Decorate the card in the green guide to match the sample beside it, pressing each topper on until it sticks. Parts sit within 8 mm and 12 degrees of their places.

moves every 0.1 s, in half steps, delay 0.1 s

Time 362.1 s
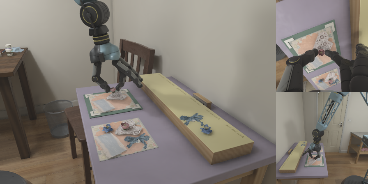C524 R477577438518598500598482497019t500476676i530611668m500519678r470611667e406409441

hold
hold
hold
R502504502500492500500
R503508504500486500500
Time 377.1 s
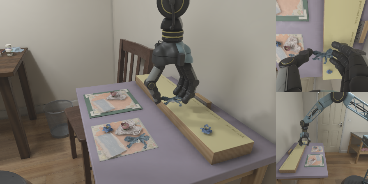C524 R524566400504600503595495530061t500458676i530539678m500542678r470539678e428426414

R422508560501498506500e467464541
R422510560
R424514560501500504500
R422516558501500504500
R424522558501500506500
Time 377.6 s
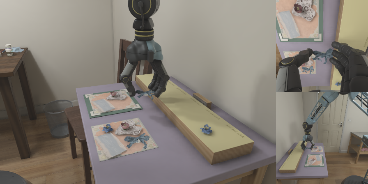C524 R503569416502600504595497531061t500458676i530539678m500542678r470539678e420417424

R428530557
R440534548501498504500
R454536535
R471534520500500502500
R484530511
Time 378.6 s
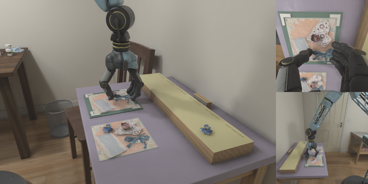C524 R486580429498600505595500531061t500458676i530539678m500542678r470539678e418417429

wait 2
R498504500
R498510500
R498512500
R500510500
R500506500
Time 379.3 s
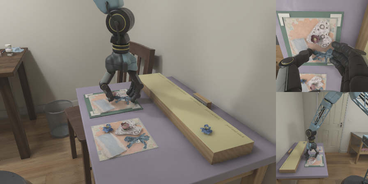C524 R486582429498600505595500531061t500458676i530539678m500542678r470539678e419419430

R500504500
R500502500
Rm500497500
Rt500501500m500499500
Rt500499500m500501500
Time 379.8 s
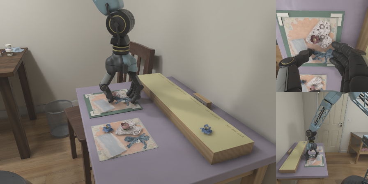C524 R486583429498600505595500531062t500457676i530539678m500542678r470539678e420419429

Ri500501500r500501500
Rt500499500i500502500m500501500r500502500
Rt500498500m500501500
Rt500498500i500503500m500502500r500503500
Ri500502500r500502500
Ri500502500r500502500
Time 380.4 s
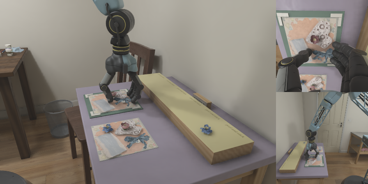C524 R486583429498600505595500531066t500455676i530541678m500545678r470541678e420419429

Rt500496500i500505500m500504500r500505500
R500496500t500498500i500503500m500501500r500503500
R500494500t500496500i500505500m500503500r500505500
R498492498m500501500
R498488498
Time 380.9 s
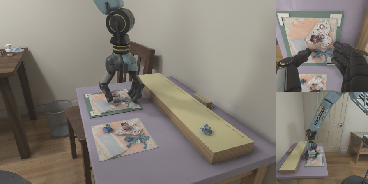C524 R486582429498600505595500531072t500452676i530546678m500547678r470546678e419418429

R500486500
R500486500
R500490500
R500492500
hold
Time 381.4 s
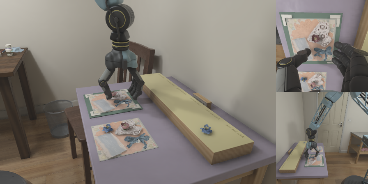C524 R486579429498600505595500531073t500451676i530547678m500547678r470547677e418416429

hold
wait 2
R493498495
R484494491498500498500e489490506
R475494487e485484507
R471496487497500496500
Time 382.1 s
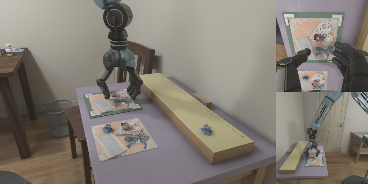C524 R483578428499600504595499531073t500451676i530547678m500547678r470547677e416414430

R468502484
R470504483498500498500
R477508488496500499500
R482512493
R491514498498500498500
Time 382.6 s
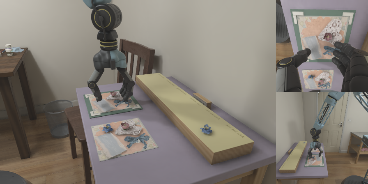C524 R477579424501600501595498531073t500451676i530547678m500547678r470547677e414412430

R497512496
R500512500
R500510500
R498508500
Rm500501501
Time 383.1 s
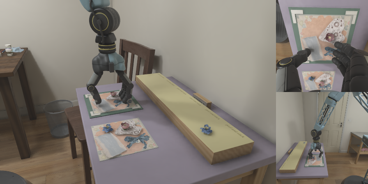C524 R476581424503600501595497531073t500451676i530547678m500547677r470547677e415413430

hold
hold
R502486498
R507464493m500501502
R521438484m500500501
R533426473
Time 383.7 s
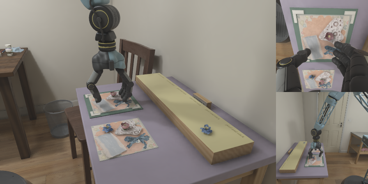C524 R477576423502600501595498531074t500451676i530547678m500548679r470547677e412409429

R541432468m500499499
R535450473
R521472484
hold
hold
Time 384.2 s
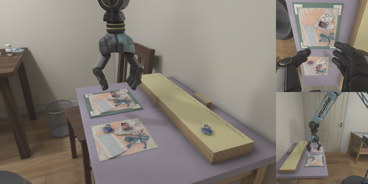C524 R485563417502600501595498531073t500451676i530547678m500547678r470547677e409405426

R500502500
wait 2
Rt500497501i500505501m500503501r500504501
Rt500487504i500521502m500513503r500520502
Rt500476504i500550496m500527503r500550496
Rt500465501i500562485m500531501r500562485
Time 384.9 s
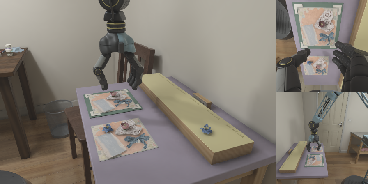C524 R485563417502600501595498531087t500444678i530560680m500555680r470559680e410406426

Rt500470498i500549482m500531497r500549482
Rt500480497r500530484
Rt500490497i500512492r500516489
Rt500493498i500508494m500503499r500509493
Rt500496499i500507495
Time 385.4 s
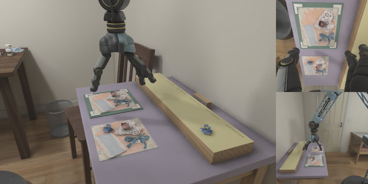C524 R485563417502600501595498531152t500411677i530619661m500590678r470623659e410406426

R504500497500504500500t500501499m500497500
R509500492500508500500t500507500m500493500
R518500486500512500500t500510500m500490500
R527498481500516500500t500510499m500490499
R532498475500520500500t500509499m500490499
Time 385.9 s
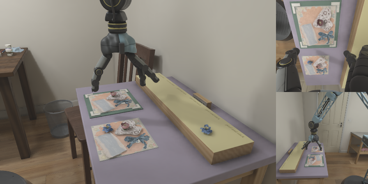C524 R488563415502600501597498525142t500416677i530623659m500581679r470625657e411407426

R532498474500520500500t500508499m500490499
R533500473500518500500t500507500m500490500e516518501
R533500473500518500500t500507500m500489500e516520501
R535500473500520498500t500507500m500489501e516520499
R533500473500520498500t500507499m500488500e518520497
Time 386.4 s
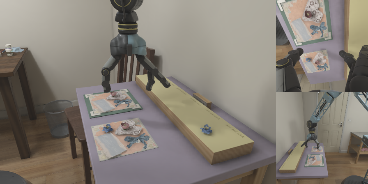C524 R497563408502600500600498507115t500427676i530623659m500565678r470625657e416412425

R533500473500520500500t500508500m500488500e518520497
R535500473500520500500t500508500m500488500e519520494
R533500473500520498500t500509500m500489498e519522494
R533500473500518498500t500509500m500489493e517520495
R534500475500518498500t500509500m500489488e517522495
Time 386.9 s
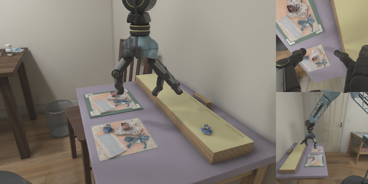C524 R506563401502600500599498489086t500438676i530623659m500547677r470625657e421418424

R535502473500520500500t500509500m500489485e519524494
R535500473500520500500t500509500m500490489e519526494
R533500473500520500500t500510496m500491494e519524494
R533502473500520498500t500511491m500497498e519524492
R533502473500518498500t500511486m500497499e519526492
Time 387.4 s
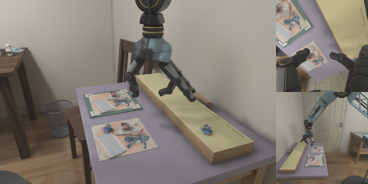C524 R515563395502600500596498471056t500451674i530623659m500531661r470625657e426425422

R533502473500518498500t500511485
R536500475500520500500t500510490
R535502473500520500500t500506498m500499500
R535504473500520498500t500497505i500500499m500495498r500497503
R533504473500520498500t500496502i500502498m500499500r500500501
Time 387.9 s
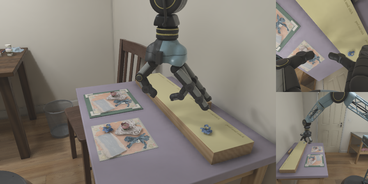C524 R524564387502600499589498455039t500467659i530623659m500529660r470625657e431433420

R533502473500518500500t500500498
R533504473500518500500t500503496
R533504473500520498500t500504497
R534506475500520498500r500501499
R534506475500520498500
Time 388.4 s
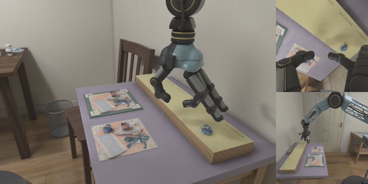C524 R533565381502600499580498439038t500466658i530622659m500528660r470624658e436441416

R535508471500520500500t500502500i500504497
R533506473500518500500t500502500
R533508473500518498500i500502498
R533508473500520498500
R533512473500520498500
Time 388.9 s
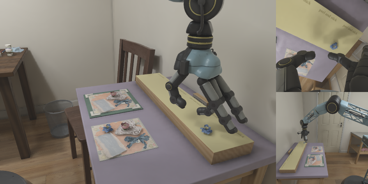C524 R542567374502600498568497426036t500469658i530625657m500528660r470623658e441452410

R532516475500520500500
R528518478500518500500
R523518483500514498500
R518518486500510498500
R509516492
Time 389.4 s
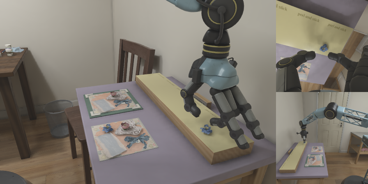C524 R549571368502600498555497417036t500469658i530625657m500528660r470623658e445463404

R504512497
hold
hold
hold
hold
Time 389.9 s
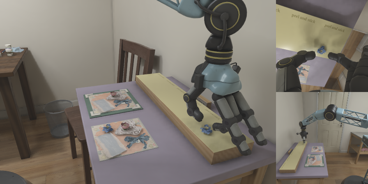C524 R550573368502600498554497416036t500469658i530625657m500528660r470623658e446464403

R500500500
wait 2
R500506500
R502514502
R502520502
R500518502t500501500
R498516500
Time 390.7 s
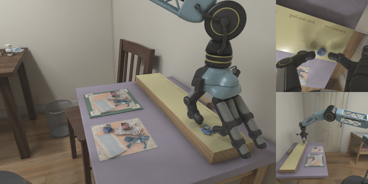C524 R551577368502600498554497416036t500469658i530625657m500528660r470623658e446467403

R498512500
R500508500
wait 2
Rt500501500m500499500
Rt500501499i500497502m500498499r500500499
R500500500t500501500i500499500m500499500r500501499
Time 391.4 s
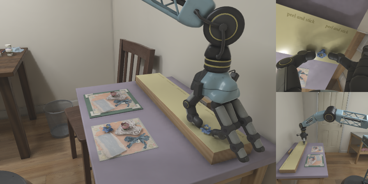C524 R550578368502600498554497416035t500470658i530625657m500528660r470623658e446468403

Rt500504500i500501499m500496500r500502498
Rt500508500m500493500
Rt500511500m500490500
Rt500510500m500494500
Rt500498500i500499501m500499500
